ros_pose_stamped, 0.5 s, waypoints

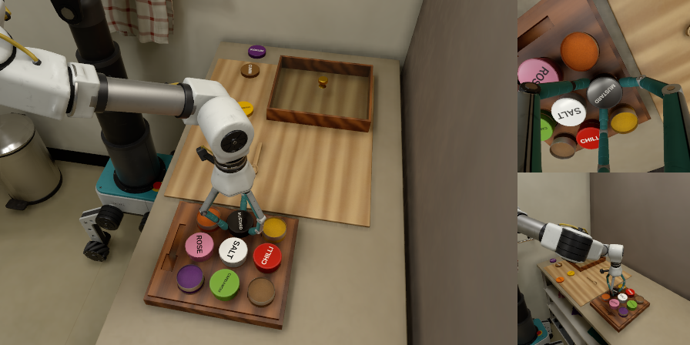R 506 -447 61, 3 1 -100, 86 50 3, 52, tips 0 -31 197, 28 18 198, -30 17 198. Base. Camera 650 -950 870, -12 62 -78, 98 19 -1
pose: {position: {x: 0.5065, y: -0.4467, z: 0.0612}, orientation: {x: 0.499, y: 0.866, z: 0.012, w: 0.012}}
gripper: {position: 0.0524}
thumb: {thumb_x: 0.0000, thumb_y: -0.0307, thumb_z: 0.1969}
index: {index_x: 0.0279, index_y: 0.0177, index_z: 0.1982}
middle: {middle_x: -0.0296, middle_y: 0.0169, middle_z: 0.1984}
base: {forward: 0.0000, left: 0.0000, turn_left: 0.000}

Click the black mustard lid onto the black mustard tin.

pose: {position: {x: 0.5060, y: -0.4476, z: 0.0628}, orientation: {x: 0.499, y: 0.866, z: 0.012, w: 0.010}}
gripper: {position: 0.0589}
thumb: {thumb_x: 0.0000, thumb_y: -0.0333, thumb_z: 0.1970}
index: {index_x: 0.0312, index_y: 0.0202, index_z: 0.1986}
middle: {middle_x: -0.0321, middle_y: 0.0197, middle_z: 0.1987}
